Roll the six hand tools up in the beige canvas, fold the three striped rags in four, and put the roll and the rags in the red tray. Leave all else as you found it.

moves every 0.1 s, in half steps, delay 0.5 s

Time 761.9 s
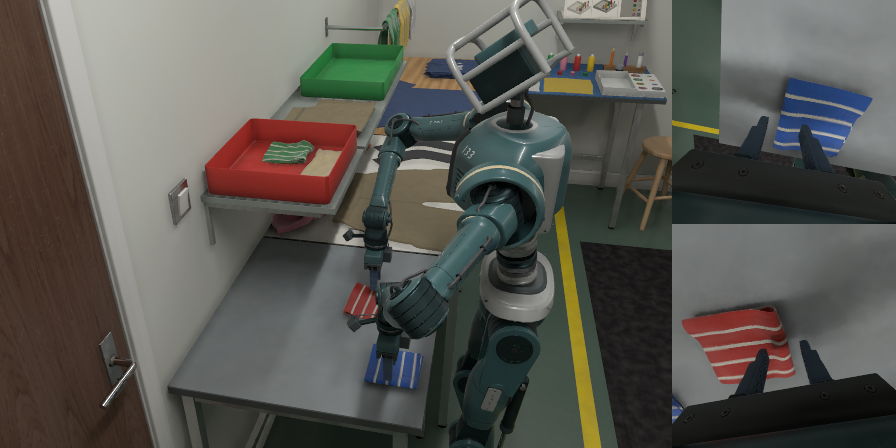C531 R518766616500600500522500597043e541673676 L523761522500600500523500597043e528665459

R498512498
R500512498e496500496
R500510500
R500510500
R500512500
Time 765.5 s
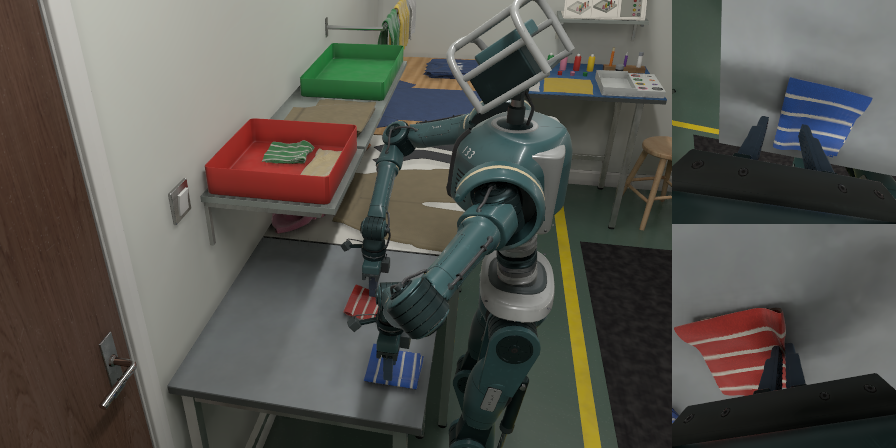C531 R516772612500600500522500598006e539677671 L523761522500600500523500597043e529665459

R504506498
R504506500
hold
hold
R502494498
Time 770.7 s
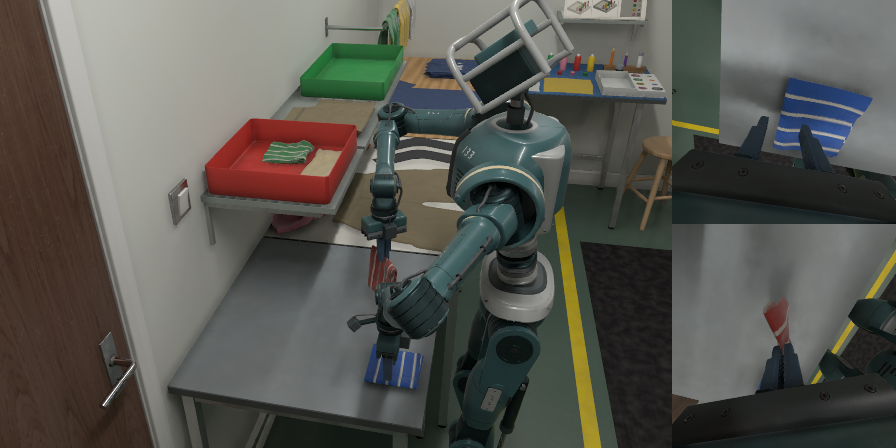C531 R522732597500600499593500537003e534662669 L523761522500600500523500597043e529665459

hold
hold
hold
hold
hold
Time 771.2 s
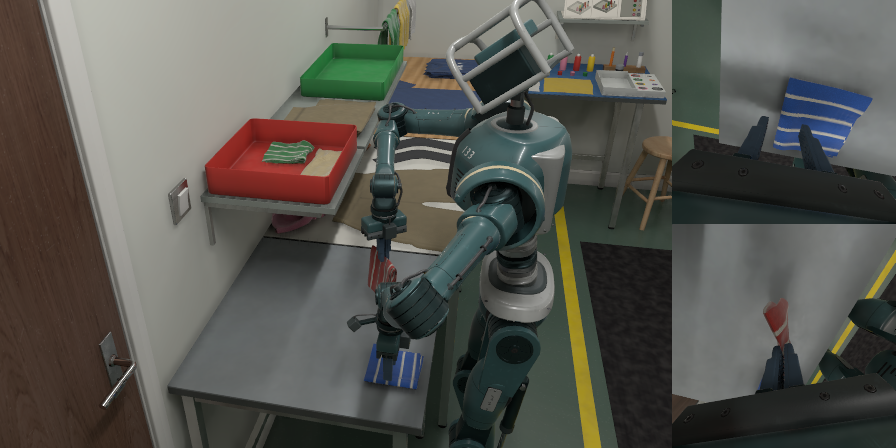C531 R522732597500600499593500537003e534662669 L523761522500600500523500597043e529665459

hold
hold
hold
hold
hold
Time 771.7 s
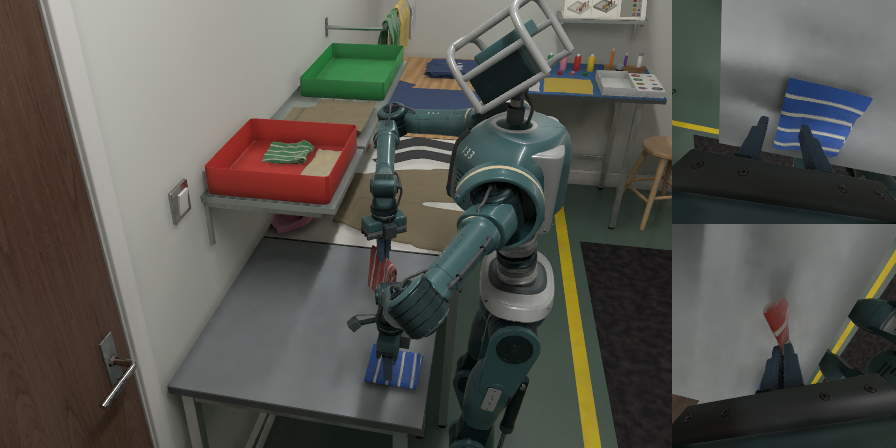C531 R522732597500600499593500537003e534662669 L523761522500600500523500597043e529665459

hold
Re493470491
Re488440484
Re488432481 Le500498498
R502500500e491436477
R502500502e493438473
R500496504500502500500e497446477
R501486506500508498500e503466494
R503474508500514498500
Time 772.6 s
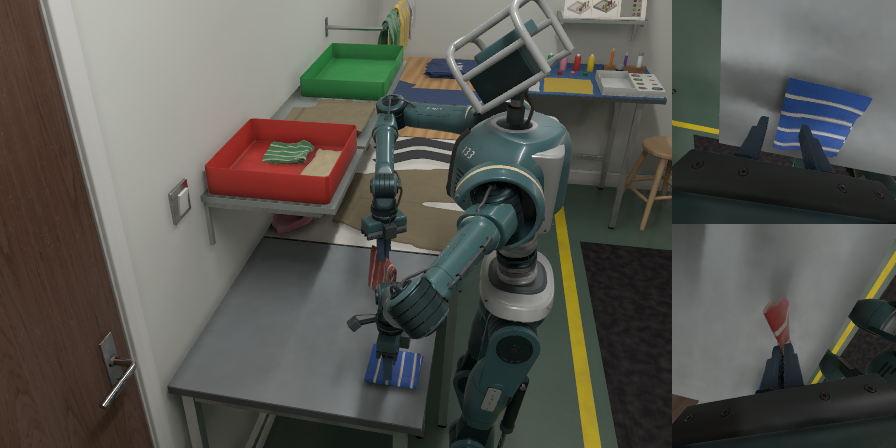C531 R522732597500600500593500537003e533655668 L523761522500600500523500597043e528665459

R502464514500520500500
R502456518502526500500
R504450521502532500500
R504444521500534500500
R503442523500534500500e528460521
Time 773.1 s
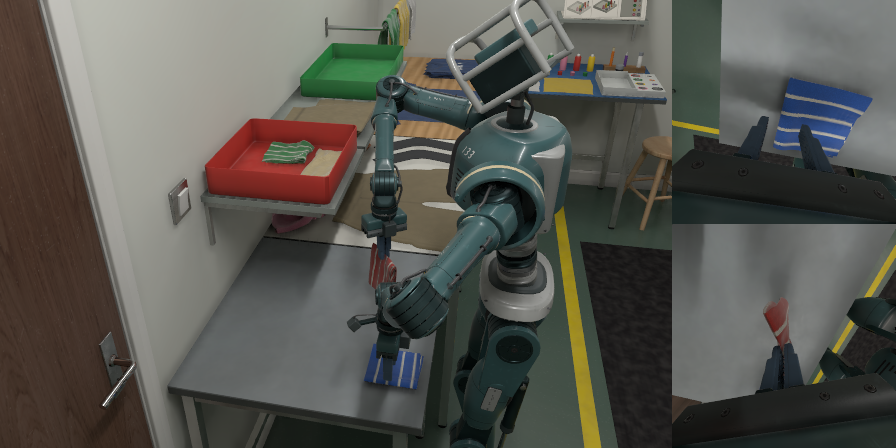C531 R523730598501600499594500533003e531640663 L523761522500600500523500597043e528665459

R506444521502532498500e532420500
R506448519502530498500e542382471
R504450519502528500500e550382466
R502446520502522502500e551420492
R499438522502516504500e549454514
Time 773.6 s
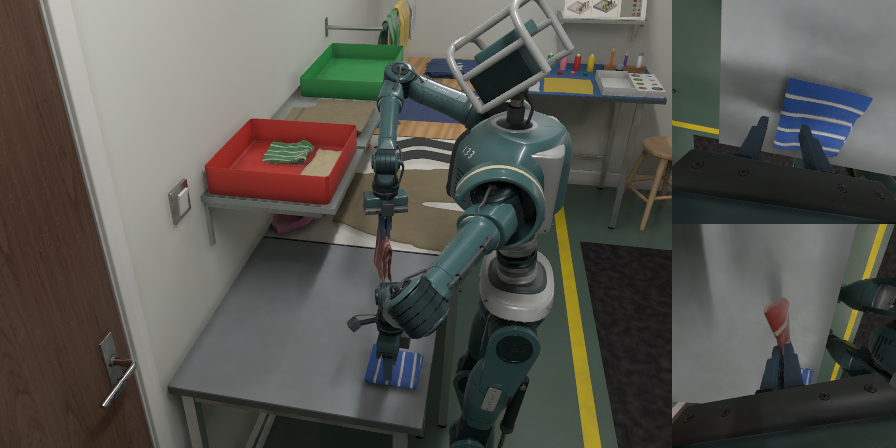C531 R523716603500600500600500506003e537633670 L523761522500600500523500597043e528665459

R497434524501508506500e548468524
R497432522501504506500
R496434520501502506500
R496434520503502508500
R496434520503502508500
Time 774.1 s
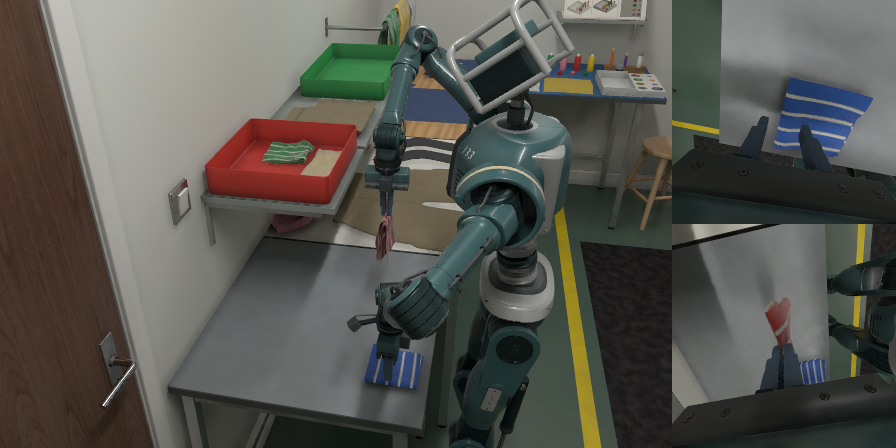C531 R524701608499600501598501481003e548608666 L523761522500600500523500597043e528665459

R498434520503502506500
R496434520501502506500
R494434519501502508500
R490432517503502512500
R486432516504500515500
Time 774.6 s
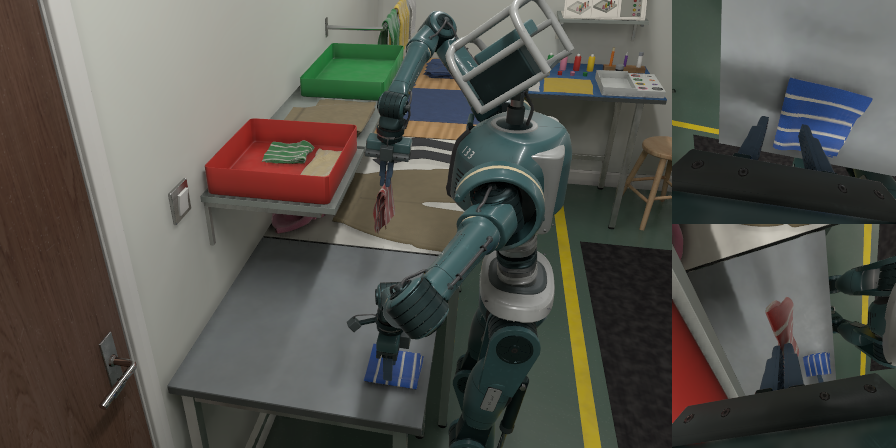C531 R524682614492600502597509478003e561601673 L523761522500600500523500597043e528665459

R482432516504500515500
R480432516504500517500
R480432514504502517500
R480432514504502517500
R480432516504500517500e527486495
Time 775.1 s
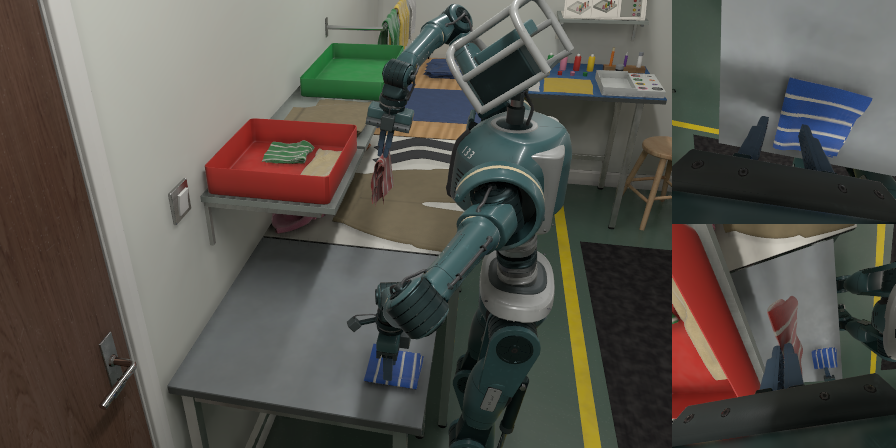C531 R522663619483598504596518477003e572597678 L523761522500600500523500597043e528665459

R480434516504500517500e518492498
R474438515504500517500e506498499
R464444516504500515500
R450462516505500513500
R438482517503500508500
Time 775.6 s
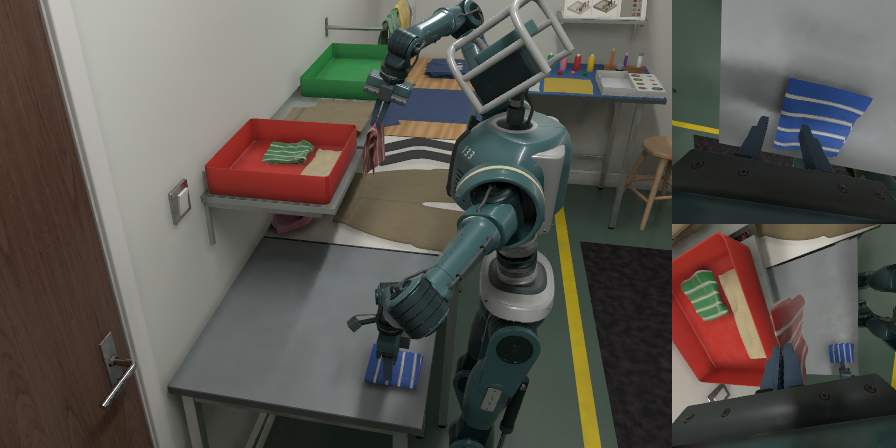C531 R517644623468595508592532477003e580595678 L523761522500600500523500597043e528665459

R429496518501500506500
R427502518
R430502516502500504500
R432500516501500506500
R432502516501500506500
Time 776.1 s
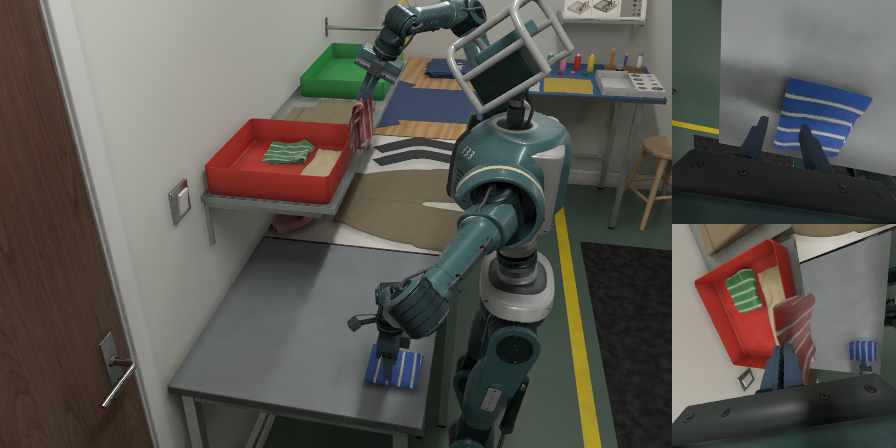C531 R507630628457589511587545479003e581593677 L523761522500600500523500597043e528665459

R432506516501500506500
R432510516
R434514514500500504500
R434520514501500506500e468512484
R436524515501500506500
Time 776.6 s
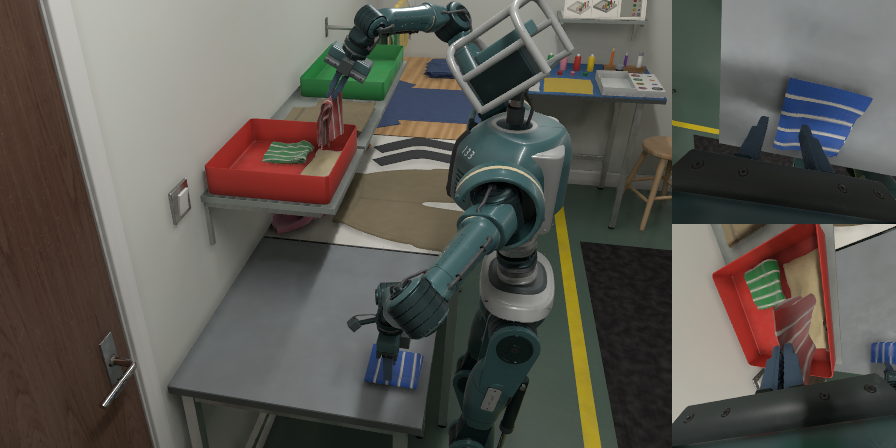C531 R488630633454588512585548479003e571595674 L523761522500600500523500597043e528665459

R436524515
R436522515500500504500
R440522513502500504500
R448518512502500504500
R461514510
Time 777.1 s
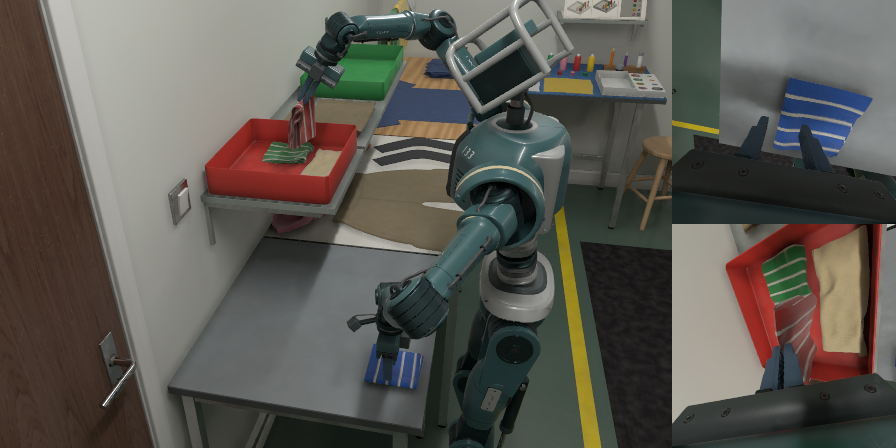C531 R469635637450586513584551480003e561599669 L523761522500600500523500597043e528665459

R471510507500500504500
R485506504
R496502502
hold
hold
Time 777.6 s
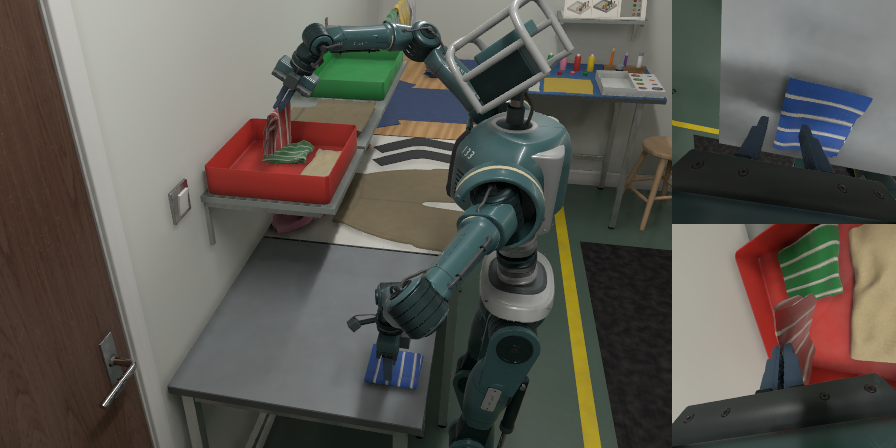C531 R453640641448585513582553480003e550605665 L523761522500600500523500597043e528665459

hold
hold
hold
hold
hold
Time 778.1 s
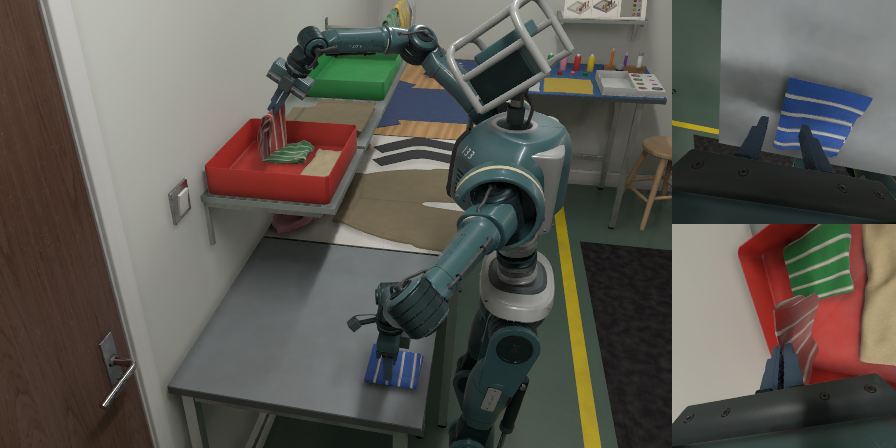C531 R451642642447584513582554480003e548607664 L523761522500600500523500597043e528665459

hold
hold
hold
hold
hold
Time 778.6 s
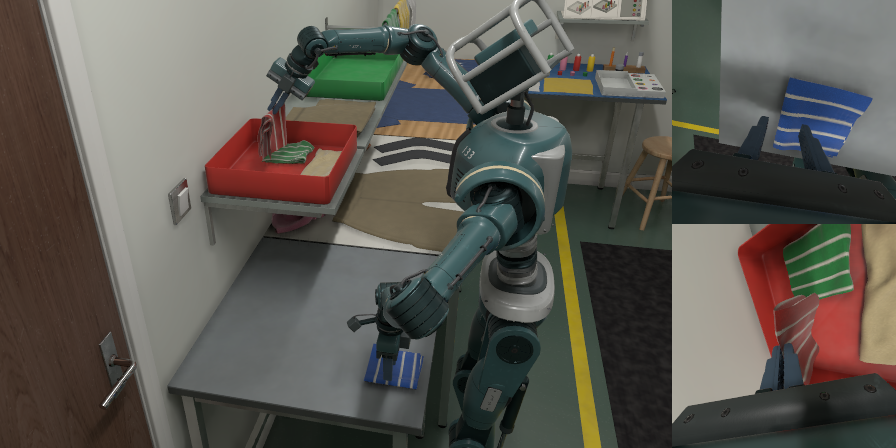C531 R451642642447584513582554480003e548607664 L523761522500600500523500597043e528665459

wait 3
R494502501
R490506503
R484512502
R479514504
R475516505
R471518507
R471518507
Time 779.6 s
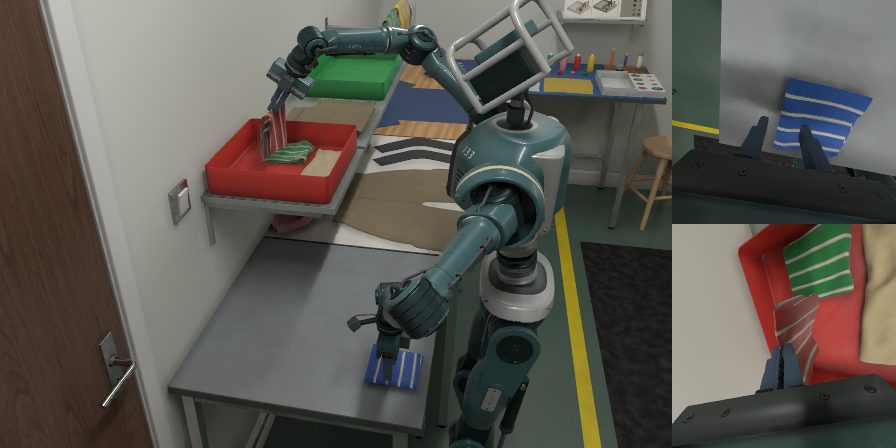C531 R450642642447584513582554480003e547607663 L523761522500600500523500597043e528665459

R471518505
R473518507
R473520505500498502500
R479524506
R490528503
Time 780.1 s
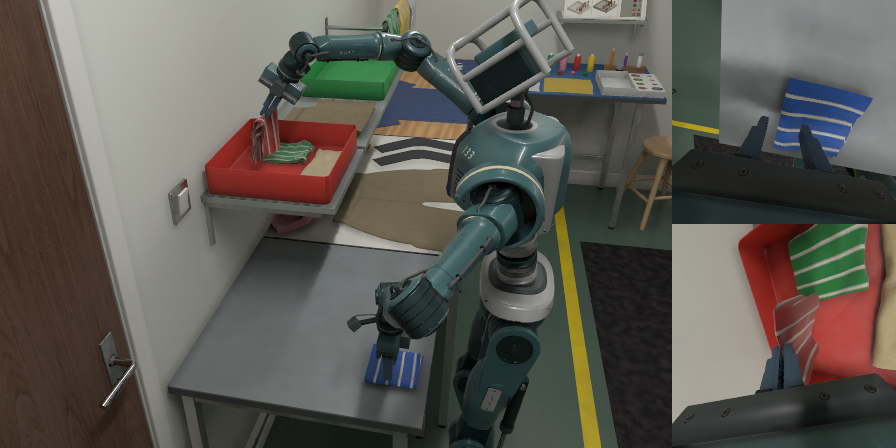C531 R444646643447584513582554480003e543611661 L523761522500600500523500597043e528665459

R500532500
R508530497
R516530498500500498500
R521526496
R523526495498500498500
